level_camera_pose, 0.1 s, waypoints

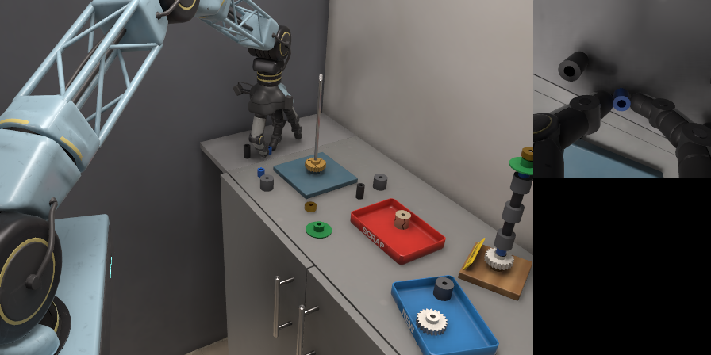R 10 687 1261, 0 100 0, 55 0 84, 16, tips 0 -21 176, 30 94 176, 0 18 179, -30 101 174. Camera 1514, 0 53 85, 100 -1 0
R503672565500600500555500584016t500500500i500500500m500500500r500500500

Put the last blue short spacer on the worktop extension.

R503670565500600500555500584025t500494500i500510495m500507500r500508495
